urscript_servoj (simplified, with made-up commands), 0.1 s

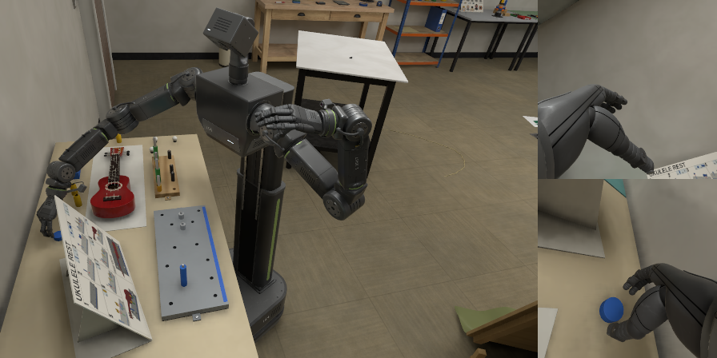R joints 56 36 -71 54 82 -37 -21, 646 -255 864, 0 0 -100, 87 49 0, 55, tips 13 5 104, 20 73 105, 5 73 105, -8 34 56, -18 33 50. L joints -1 63 74 120 115 -74 19, 312 382 1432, 56 -64 -53, -66 4 -75, 81, tips 13 10 103, 18 -89 104, 3 -90 105, -11 -90 102, -24 -88 86. Torso joints 820. Base. Camera 900 891 1844, -62 -52 -58, -69 72 9
right: servoj([0.9731, 0.6241, -1.2338, 0.9376, 1.4297, -0.6411, -0.3650])
right: rq_move(82)
right: set_thumb([0.013, 0.005, 0.104])
right: set_index([0.020, 0.073, 0.105])
right: set_middle([0.005, 0.073, 0.105])
right: set_ring([-0.008, 0.034, 0.056])
right: set_little([-0.018, 0.033, 0.050])
left: servoj([-0.0095, 1.1054, 1.2949, 2.0884, 2.0104, -1.2988, 0.3341])
left: rq_move(0)
left: set_thumb([0.013, 0.010, 0.103])
left: set_index([0.018, -0.089, 0.104])
left: set_middle([0.003, -0.090, 0.105])
left: set_ring([-0.011, -0.090, 0.102])
left: set_little([-0.024, -0.088, 0.086])
set_torso([0.820])
set_base([0.000, 0.000, 0.0000])

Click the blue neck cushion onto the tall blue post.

right: servoj([0.9613, 0.6057, -1.2276, 0.9038, 1.4425, -0.6290, -0.3954])
right: set_index([0.020, 0.072, 0.105])
right: set_middle([0.005, 0.072, 0.105])
right: set_ring([-0.008, 0.034, 0.055])
right: set_little([-0.017, 0.033, 0.050])
